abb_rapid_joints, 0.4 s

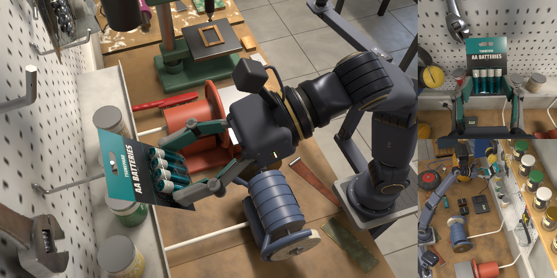R joints 19 16 55 40 -42 62 20, 630 67 1573, 95 0 -32, 1 -100 1, 60. Camera 638 271 1929, -13 -54 -83, -95 30 -4
MoveAbsJ [19.0,16.0,54.9,39.9,-42.5,62.1,19.9], vmax, fine, tool0;
g_MoveTo 60.3;

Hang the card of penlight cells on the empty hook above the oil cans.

MoveAbsJ [29.6,18.5,72.9,44.4,-53.1,61.7,24.7], vmax, fine, tool0;
g_MoveTo 51.1;
